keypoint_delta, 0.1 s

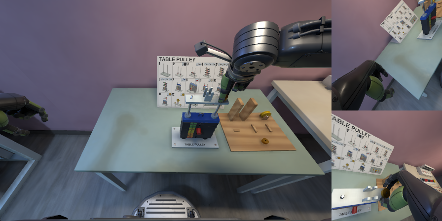R 201 289 324, 0 100 -1, 53 1 84, 29, tips 15 24 124, 23 68 125, 6 69 125, -9 40 59, -22 39 53. L -394 308 213, 1 100 0, -43 1 -90, 23, tips 15 -20 125, 15 -74 125, 6 -43 74, -10 -40 66, -21 -39 60. Base. Head 0 49. Camera 584, 0 75 66, 100 0 0

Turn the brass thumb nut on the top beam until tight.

R501500499521501488479501512t500499500i500501500m500501500r500500501l501500501 L501499499501501505497501497t500500500i500500500m500500500r500500499l500500500 B500500500
